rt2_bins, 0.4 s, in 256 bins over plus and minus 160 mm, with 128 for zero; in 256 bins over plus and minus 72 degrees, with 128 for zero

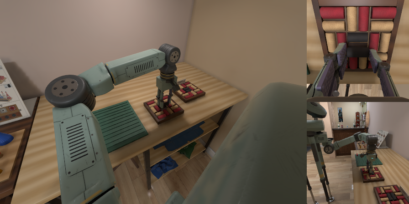R 519 -436 69, 0 0 -100, -26 -97 0, 43. Base. Camera 217 -59 473, 55 -53 -65, -70 -72 0

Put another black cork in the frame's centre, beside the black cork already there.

0 127 128 126 128 128 128 173 128 128 128
